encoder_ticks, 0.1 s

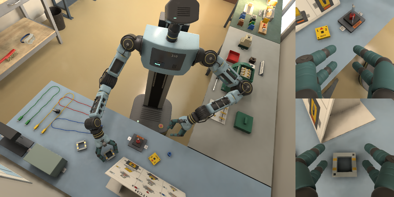R joints 31 23 -13 67 59 -63 40, 642 -224 52, 49 50 -71, 71 -70 0, 72, tips 19 -44 131, 19 44 131, -19 44 131, -19 -44 131. L joints 44 66 -61 123 75 -46 80, 453 121 140, 33 -58 -74, -87 -50 0, 30, tips 19 23 131, 19 -23 131, -19 -23 131, -19 23 131. Torso joints 706. Base. Camera 869 -59 1119, -53 -1 -85, -17 98 10
2403,2307,1897,2808,2720,1334,2507,72,19,-44,131,19,44,131,-19,44,131,-19,-44,131,2549,2798,1353,3448,2898,1525,2956,30,19,23,131,19,-23,131,-19,-23,131,-19,23,131,706,0,0,2048

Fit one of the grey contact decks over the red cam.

2401,2296,1896,2773,2724,1356,2478,71,19,-44,130,19,44,131,-19,44,131,-19,-44,131,2549,2797,1352,3448,2897,1525,2957,31,19,24,131,19,-23,131,-19,-23,131,-19,24,131,706,0,0,2048
